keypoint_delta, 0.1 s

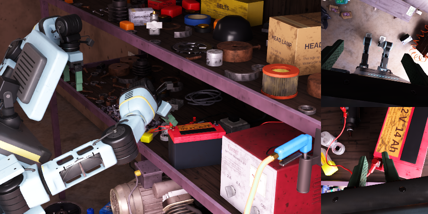R 31 815 1824, 49 76 42, 66 -1 -75, 28. L -319 648 1795, 0 100 -1, 50 -1 -86, 110. Camera 977, 0 38 92, 100 1 0

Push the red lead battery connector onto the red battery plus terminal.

R500499500 L500500500
